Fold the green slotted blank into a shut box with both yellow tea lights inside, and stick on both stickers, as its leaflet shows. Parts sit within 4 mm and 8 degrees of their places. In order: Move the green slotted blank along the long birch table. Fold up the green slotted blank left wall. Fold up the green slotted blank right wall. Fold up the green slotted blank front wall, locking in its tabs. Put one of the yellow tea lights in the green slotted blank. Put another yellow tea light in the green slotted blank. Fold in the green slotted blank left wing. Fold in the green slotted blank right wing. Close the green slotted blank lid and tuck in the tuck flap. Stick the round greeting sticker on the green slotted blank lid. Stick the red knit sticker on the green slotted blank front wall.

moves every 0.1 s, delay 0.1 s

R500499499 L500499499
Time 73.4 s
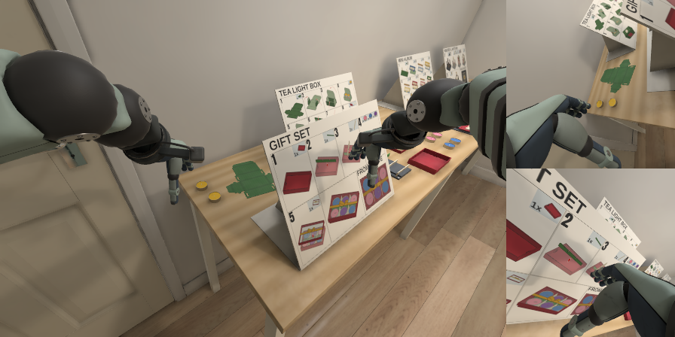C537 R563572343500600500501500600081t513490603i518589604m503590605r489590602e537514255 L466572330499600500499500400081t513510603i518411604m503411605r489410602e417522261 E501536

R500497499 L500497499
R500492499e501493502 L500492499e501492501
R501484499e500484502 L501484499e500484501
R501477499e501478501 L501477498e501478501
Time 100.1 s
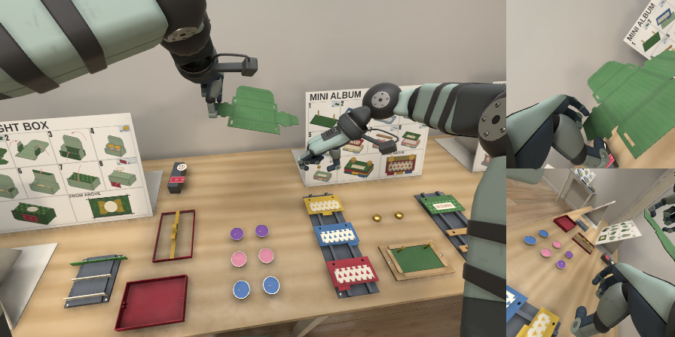C546 R543599339501600491400502503028t513511591i513567591m505536563r492534555e567530285 L483563349500600500500500400027t512487591i513432592m505462552r491464547e440517272 E500546

R500522499e501524502 L500521499t501494499i501509498e501523501
R500518499e502522501 L500517498e501521501
R500509499e502514501 L499509498e502513501
L499502498
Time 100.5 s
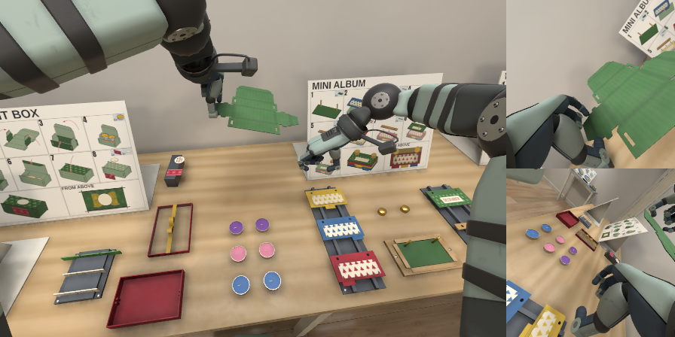C546 R543599339501600491400502503028t513511591i513567591m505536563r492534555e567529285 L483563349500600500500500400027t512488591i513433592m505462552r491464547e441516271 E500546

R499499498
hold
hold
L499509499
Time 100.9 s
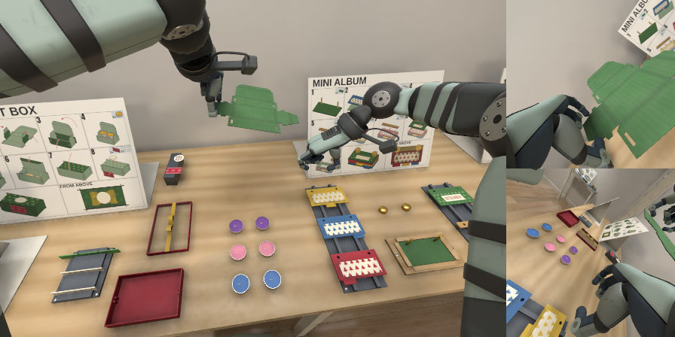C546 R543599339501600491400502503028t513511591i513567591m505536563r492534555e567529285 L483563349500600500500500400027t512488591i513433592m505462552r491464547e441516272 E500546

L499519499
L497532499
L494541500500499500500
L493546500
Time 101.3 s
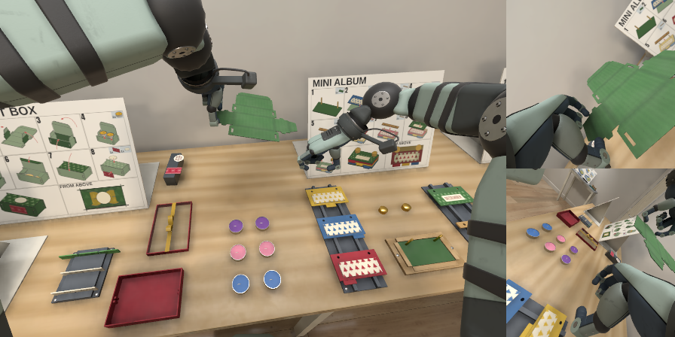C546 R543599339501600491400502503028t513511591i513567591m505536563r492534555e567529285 L482573349500600500500500400027t512488591i513433592m505462552r491464547e436519275 E500546

L493546499
L493547499501499499500
L494547499
L496545499500499500500e495520519
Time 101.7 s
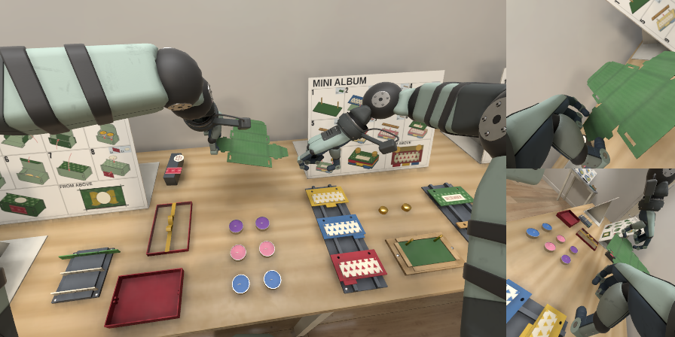C546 R543599339501600491400502503028t513511591i513567591m505536563r492534555e567529285 L479593349500600500502500400027t512488591i513433592m505462552r491464547e432525281 E500546

L498543499
R500502499 L500542500
R498505500 L500542499
R486507508 L500542499
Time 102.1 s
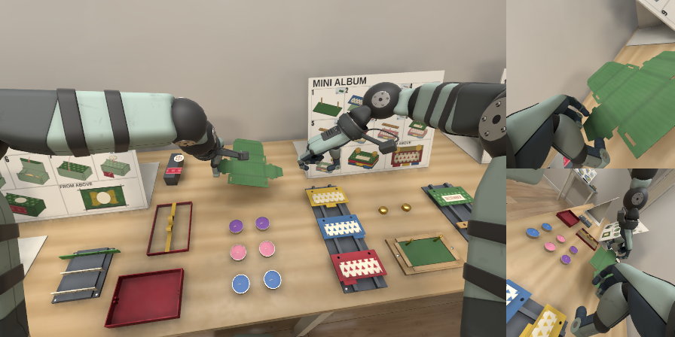C546 R543600339501600491400502503028t513511591i513567591m505536563r492534555e567529286 L479611349500600500502500400027t512488591i513433592m505462552r491464547e432533288 E500546

R472507517 L499540499
R465507522500499500500 L499531500
R464507522 L499521500
R464507521 L500514499
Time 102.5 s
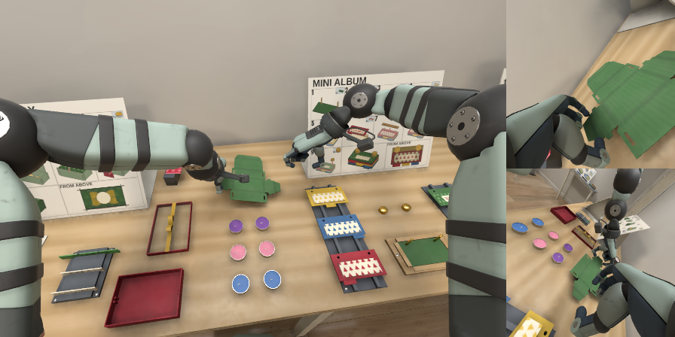C546 R532603346502600491400502502028t513511591i513567591m505536563r492534555e563537292 L479626349500600500502500400027t512488591i513433592m505462552r491464547e433539292 E500546

R465507521 L500511498
R465507521 L500511499
R466508521501499500500 L500511499
R469512520 L500511499
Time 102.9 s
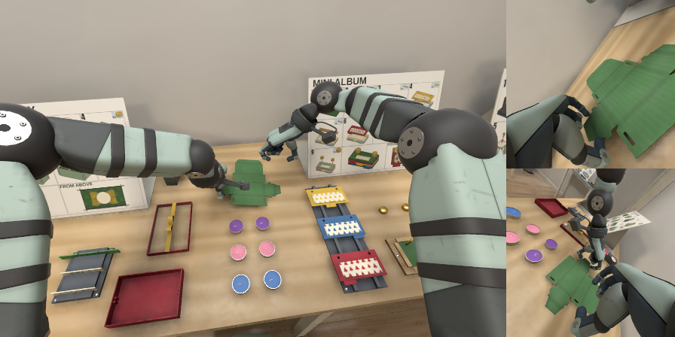C546 R517606356502600491400502502028t513511591i513567591m505536563r492534555e558551300 L479631349500600500502500400027t512488591i513433592m505462552r491464547e434542294 E500546

R473517517 L500511499
R483524510500500501500
R492529503 L500502499
R498529500
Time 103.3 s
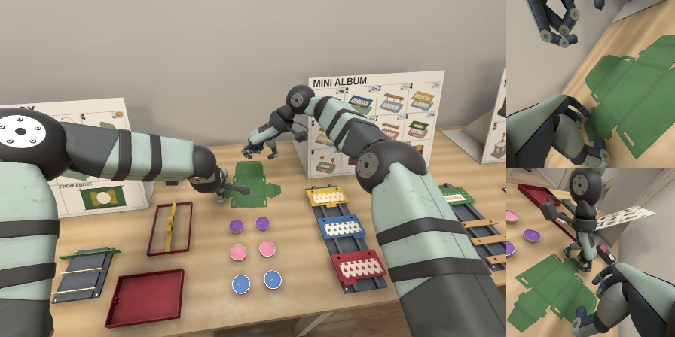C546 R508615363502600491400502501028t513511591i513567591m505536563r492534555e553565304 L479634349500600500502500400028t512488591i513433592m505462552r491464547e434544295 E500546

R500525499
R500517499
R500510499
Lt502492498i501507498
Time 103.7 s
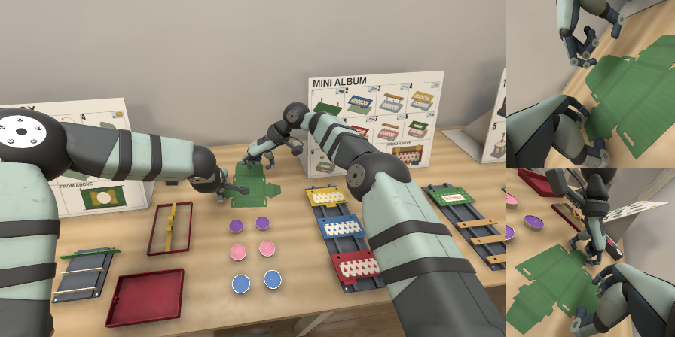C546 R507624363501600491400502501028t513511591i513567591m505536563r492534555e553569305 L479634349500600500502500400028t512488591i513433592m505462552r491464547e434544295 E500546

hold
hold
R500500498
R501502498
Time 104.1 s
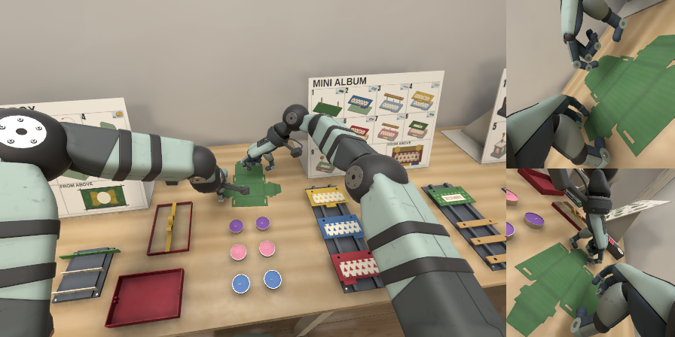C546 R507625363501600491400502501028t513511591i513567591m505536563r492534555e553570305 L479634349500600500502500400027t513487591i513433591m505462552r491464547e434544295 E500546

R505512500
R509523502
R508524502
R504517501
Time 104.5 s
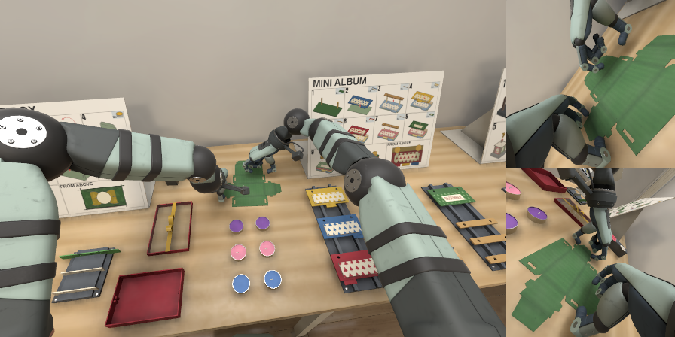C546 R510631364501600491400502501028t513511591i513567591m505536563r492534555e553575305 L479634349500600500502500400027t514487591i513433591m505462552r491464547e434544295 E500546

R501511499 Lt500494499
R501508498
R501509498
L500502499
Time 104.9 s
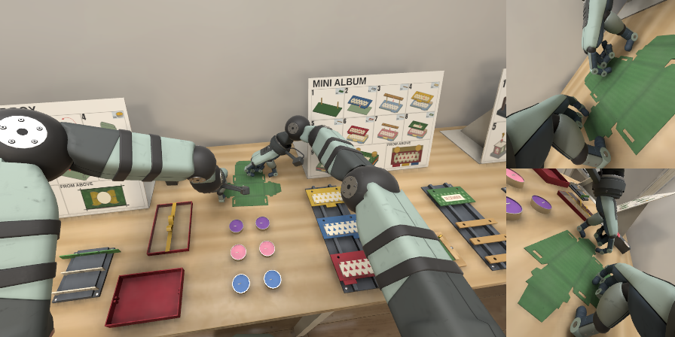C546 R510634365501600492400501501028t513512591i514567591m505536563r492534555e553578306 L479635350500600500502500400027t514487591i513432591m505462552r491464547e434544296 E500546

Rt499500500
Ri499501502
Lt500495499i501506499
Lt500498500i500502500
Lt500501500i500499500
Lt499501500
Rt499499500i499501502 Lt499502500i500499500
Ri498501503 Li500498500
hold
R501508497499501499500 L497501500t500502501
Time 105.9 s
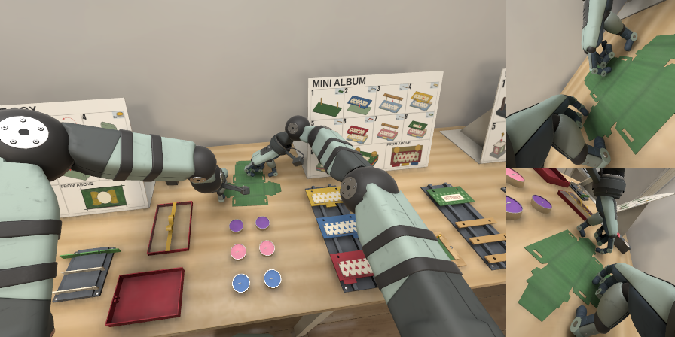C546 R510634365501600492400501501027t513511590i513566591m505536563r492534555e553578306 L479635350500600500502500400028t513488590i513431591m505462552r491464547e434544296 E500546

L495501501t501503501
R501509498t499500500 L494501501500501500500
Ri498502503 L494501501t499502500
Ri498503503 L493501501t498502500i500501500
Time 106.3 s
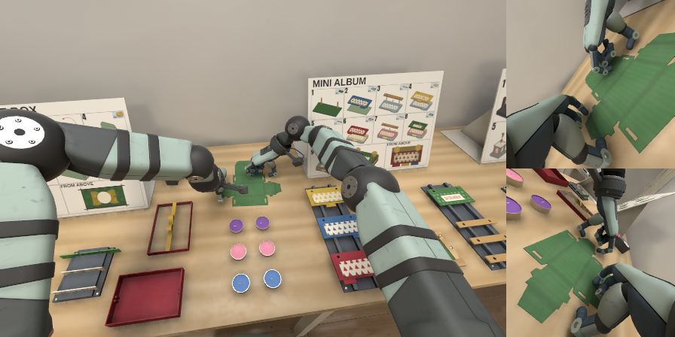C546 R510634365501600492400501501028t513511590i513566591m505536563r492534555e553577306 L477634350500600500501500400031t515489591i513430591m505462552r491464547e432544296 E500546

R501509498499500499500 L493501501500501500500
L495504501t498501500e494505501
Ri498504503 L498506501e497507503
L499507500t499499500
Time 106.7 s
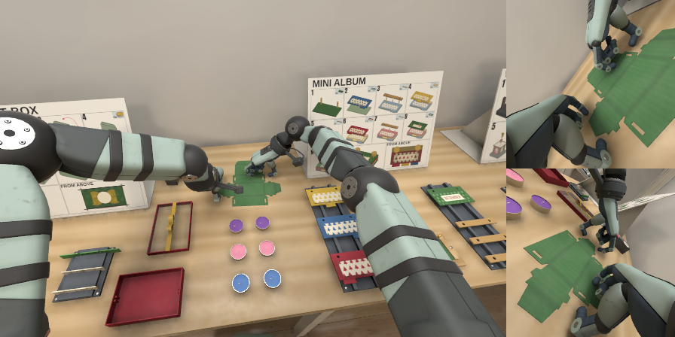C546 R510634366500600492400500501028t513511590i513566591m505536563r492534555e553578306 L476635351501600500501500400032t514491591i513431591m505462552r491464547e430545296 E500546

hold
R501509498t500500501i498504503
Lt500499500
Ri498504503 Lt499498500i500502500m500501510r500503509
Ri498504503 Lt500495500i500505500
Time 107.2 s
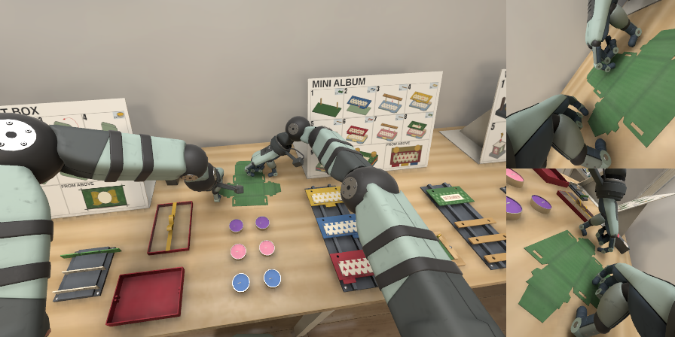C546 R510634366500600492400500501027t513512591i513567591m505536563r492534555e553578306 L476635351501600500500500400031t513490591i513431591m505463554r491464548e430545296 E500546

hold
Ri498505503 Lt501494500i501505500m500500503
Li501505500
Rt500499500
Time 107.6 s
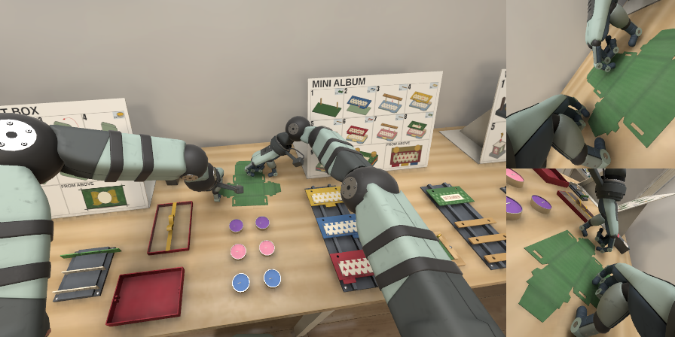C546 R510634366500600492400500501027t513512591i513567591m505536563r492534555e553578306 L476635351501600500501500400025t513488590i514437591m505463562r491467556e430545296 E500546

Lt501495500i501505500
Li500505500
Li500500501
Lt500497501
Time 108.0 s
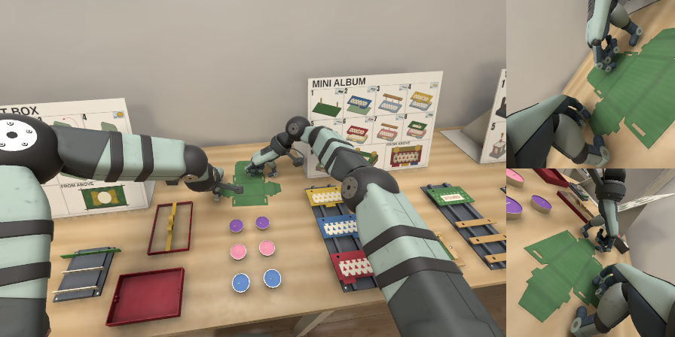C546 R510634365500600492400500501027t513512591i513567591m505536563r492534555e553578306 L476635351501600501501501400020t513485590i514440591m505463562r491467556e430545296 E500546

Lt500501501i500500501
Rt501499500 Lt500499500i500503500m500500499r500499498
Ri498506503 L499504499t500497500i500505499m500500497r500500497
R499507500499498498500 L500501498499498501500
R499505501499497498500 L501496498499497501500t500496500i501506499m500500497r500500498
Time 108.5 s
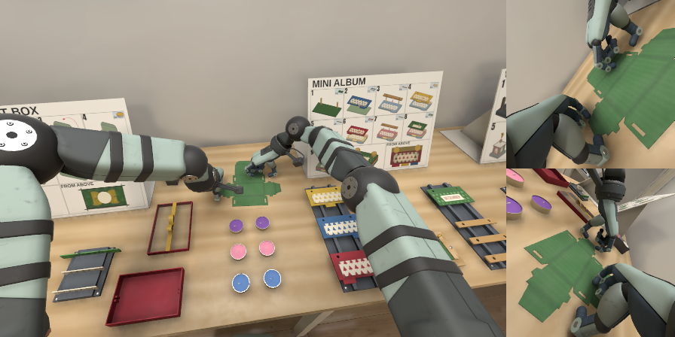C546 R510634365500600492400500501028t513511591i513567591m505536563r492534555e553579306 L475635351501600501501501400019t513484590i514440591m505463561r491466554e431545296 E500546

R499504501 L502494498500497500500m500500497r500500498
L503491499r500500498
Rt500501500 L504490499500500500500t501498499i501503499m500500497r500500498
L505490499r500499498
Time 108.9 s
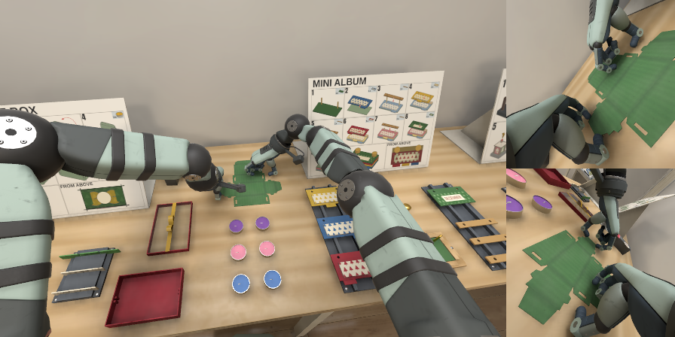C546 R510634366501600492400501498028t514511591i513567592m505536563r492534555e552580305 L476632350500600500504500400018t513483591i514441591m505463557r491466551e432543295 E500546

L506490500
L507490500t500498499i500504499
L508491500t500497499i500505499r500499499
L509492500t500498499i500504499
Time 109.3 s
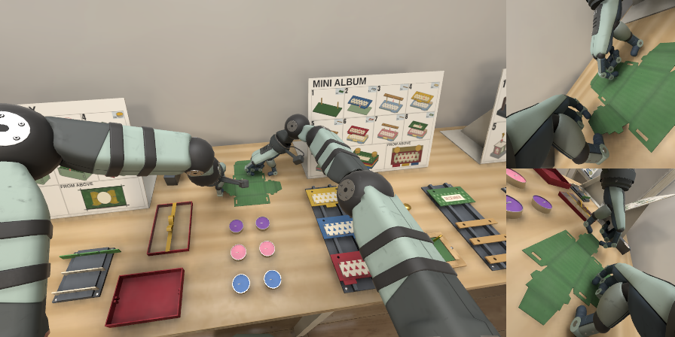C546 R510634366501600492400501498027t514512591i513567592m505536563r492534555e552580305 L479628350500600500504500400018t513482591i514441591m505463556r491465550e434541294 E500546

Ri498506502 L510493500t500499499i500503499
L509494499m500500501r500500501
L506496499
Ri498506502 Lt501498499i501504499
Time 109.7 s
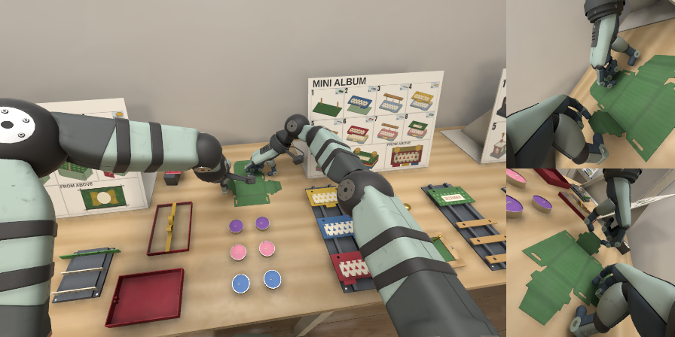C546 R510634366501600492400501498028t514512591i513568592m505536563r492534555e552580305 L482626350500600500504500400017t513482590i514441592m505463556r491465550e437539294 E500546

Li501505499
hold
hold
hold
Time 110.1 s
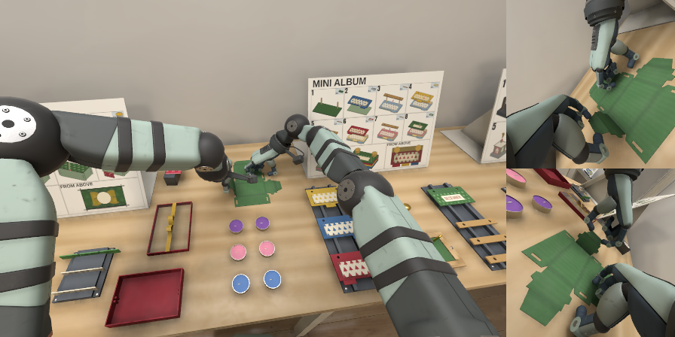C546 R510634366501600492400501498028t514512591i513568592m505536563r492534555e552580305 L483625350500600500504500400017t514482591i514441592m505463557r491465550e437539294 E500546

Lt500499500i500502500
Ri498505502 Lt500500499i500501500
Lt500501500i500499500
hold
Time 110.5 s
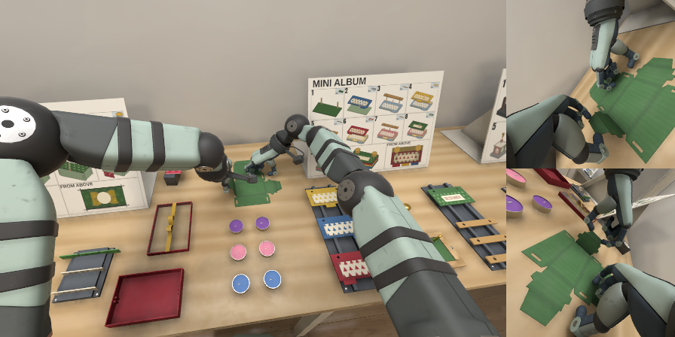C546 R510634366501600492400501498028t514512591i513568592m505536563r492534555e552580305 L482625350500600500504500400018t514482590i514440592m505463557r491465550e437539294 E500546

Lt500502501i500498500
Lt500502500
Lt499505500i499494499
Lt499505500m500500503r500501502
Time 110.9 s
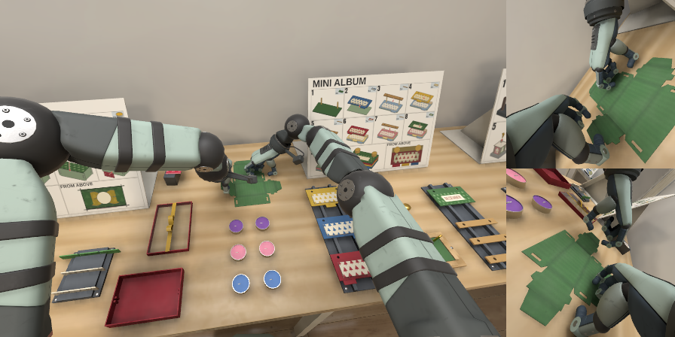C546 R510634366501600492400501498028t514512591i513568592m505536563r492534555e552580305 L482626350500600500504500400022t514485591i514438592m505463557r491465550e437539294 E500546

Ri498504501 Lm500500504r500501504
Lt500502500m500500504
L493501498500502500500m500500503r500501503
L480502494500507500500m500500502
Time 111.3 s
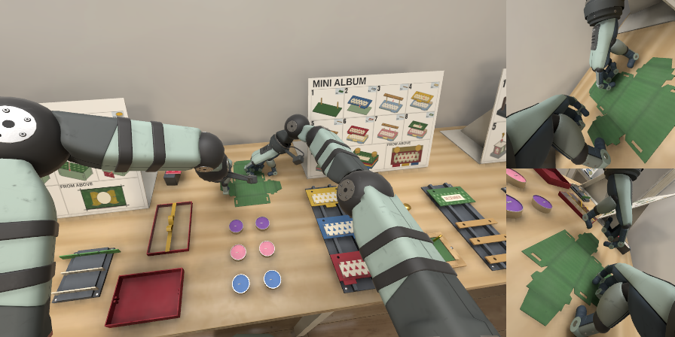C546 R510634366501600492400501498028t514512591i513568591m505536563r492534555e552580305 L482626350500600500503500400028t513489591i513433591m505463561r491466554e436539293 E500546

L471505491500510500500
Ri498503502 L471508489500511500500r500500501
L479513490500510500500
L491516492500508500500e480514499
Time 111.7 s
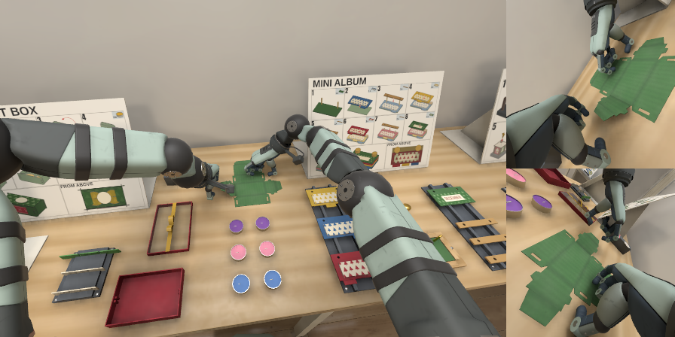C546 R510634366501600492400501499027t514512591i513567591m505536563r492534555e552580305 L471629346500600500488500401028t513489591i513433591m505463562r491466555e422541290 E500546

L501514495500505500500e493512504
Ri498504503 L508506497500503500500
L511497499500501498500
L512490500499500494500
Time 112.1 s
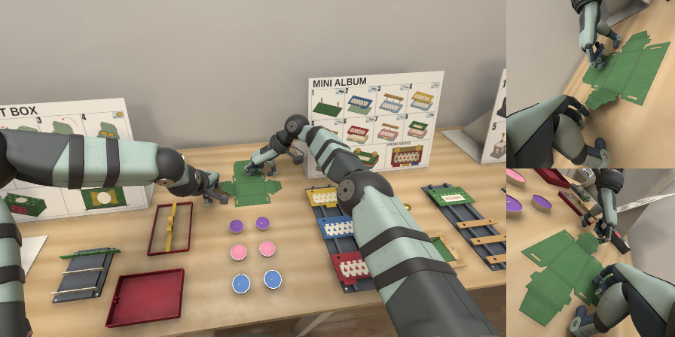C546 R510634366501600492400501498027t514512591i513567591m505536563r492534555e552580305 L473632344501600500483500401028t513489591i513433591m505463562r491466556e421543291 E500546

L511487501499500491500
L512488501498500490500
L514492500498500489500
L516495500498500489500
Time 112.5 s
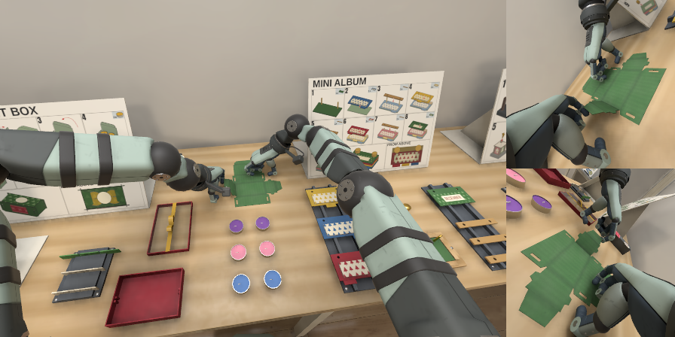C546 R510634366501600492400501498027t514512591i513567592m505536563r492534555e552580305 L479628345515599498483500401028t513489591i513433591m505463562r491466556e418544289 E500546

L515499500498500490500
L514502500499500493500
L513505500500500496500
L512506500
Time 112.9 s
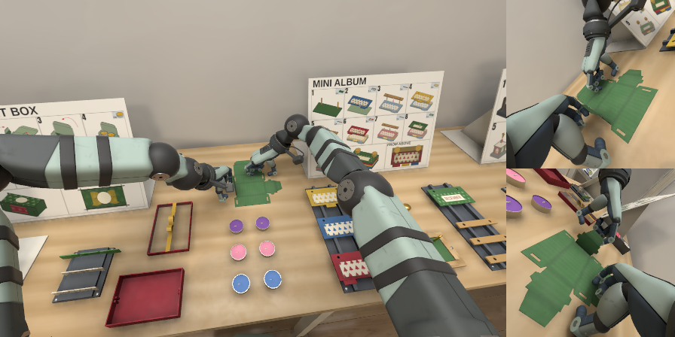C546 R510634366501600492400501498027t514512591i513567592m505536563r492534555e552580305 L485628345525597496483500401028t513489591i513433591m505463562r491466556e417546291 E500546

L511506500
L511505500
Ri498505502 L510505500
L509506500
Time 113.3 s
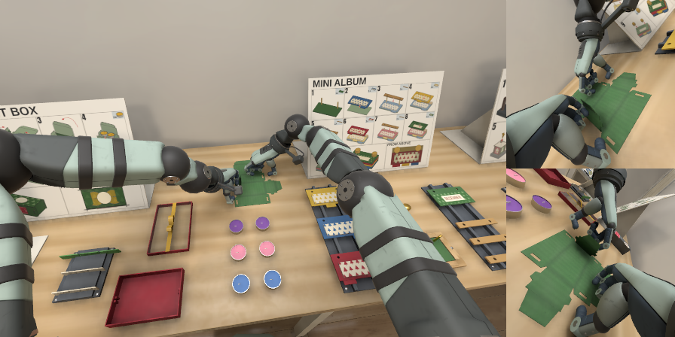C546 R510634366501600492400501498027t514512591i513567592m505536563r492534555e552580305 L490630345525597496483500401028t513489591i513433591m505463562r491466556e421547293 E500546

L508508500
L507510500
L504508500
L502504500
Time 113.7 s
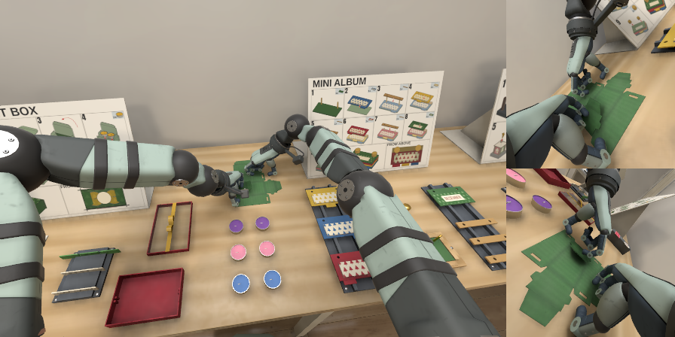C546 R510634366501600492400501498027t514512591i513567591m505536563r492534555e552580305 L492634345525597496483500401028t513489591i513433591m505463562r491466556e424549295 E500546

hold
L500501499i500499501
Ri498504501
hold
L498497499
L494490499
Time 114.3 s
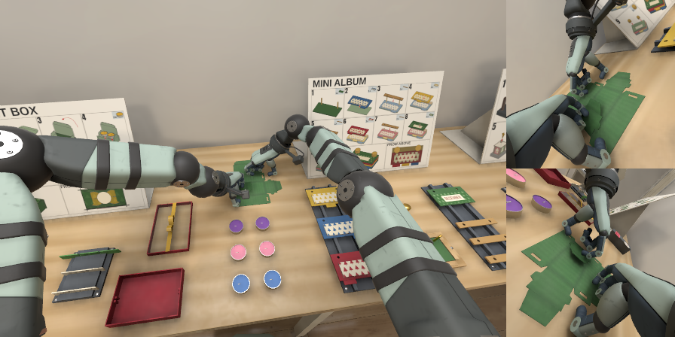C546 R510634366501600492400501499027t514512591i513568591m505536563r492534555e552580305 L492634345525597496483500401028t513489591i513433591m505463562r491466556e424549295 E500546

L487482499
Rt499499500i498504502 L481477499e480492487
L476478499500500501500
L473480499500500503500
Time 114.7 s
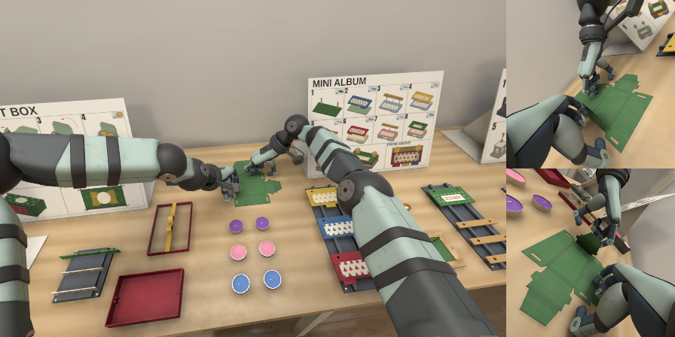C546 R510634366501600492400501498028t513512591i513568591m505536563r492534555e552580305 L485626345525597496483500401028t513489591i513432592m505463562r491466556e417545290 E500546

L478485499500500504500
Ri498504503 L489492499
hold
hold
